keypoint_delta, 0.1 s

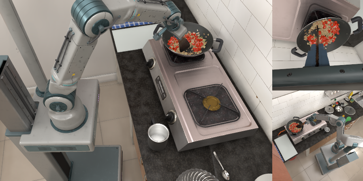R 186 762 915, 28 85 44, -68 -15 72, 4. Base. Camera 1100, 0 79 61, 100 1 0

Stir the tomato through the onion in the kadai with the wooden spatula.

R478500522493499504499500498 B500500500
